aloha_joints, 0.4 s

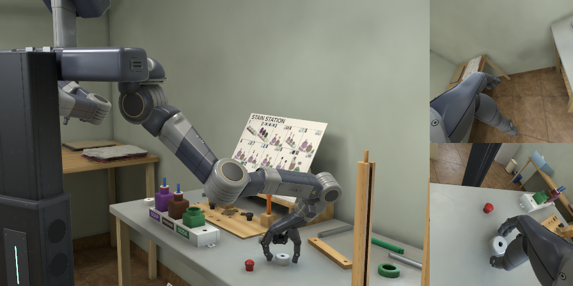R joints 85 53 -66 45 72 -108 -141, 279 -532 20, 0 0 -100, -13 99 0, 56, tips 15 11 125, 24 82 125, 6 82 125, -10 41 66, -22 39 60. L joints 3 80 61 78 -37 -102 -63, 543 457 329, 0 0 -100, -100 0 0, 96, tips 15 12 123, 21 -106 124, 4 -106 125, -13 -107 122, -28 -104 102. Torso joints 641. Base. Camera -936 -930 564, 88 44 -17, 45 -89 0
[0.055, 1.404, 1.064, 1.361, -0.642, -1.775, -1.094, 1.00, 0.015, 0.012, 0.123, 0.021, -0.106, 0.124, 0.004, -0.106, 0.125, -0.013, -0.107, 0.122, -0.028, -0.104, 0.102, 1.485, 0.929, -1.155, 0.780, 1.250, -1.879, -2.454, 0.58, 0.015, 0.011, 0.125, 0.024, 0.082, 0.125, 0.006, 0.082, 0.125, -0.010, 0.041, 0.066, -0.022, 0.039, 0.060, 0.641, 0.000, 0.000, 0.000]

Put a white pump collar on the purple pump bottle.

[0.056, 1.404, 1.064, 1.361, -0.642, -1.775, -1.094, 1.00, 0.015, 0.012, 0.123, 0.021, -0.106, 0.124, 0.004, -0.106, 0.125, -0.013, -0.107, 0.122, -0.028, -0.104, 0.102, 1.484, 0.928, -1.155, 0.776, 1.249, -1.876, -2.457, 0.47, 0.015, 0.017, 0.125, 0.024, 0.077, 0.125, 0.006, 0.077, 0.125, -0.010, 0.041, 0.066, -0.021, 0.039, 0.060, 0.641, 0.000, 0.000, 0.000]
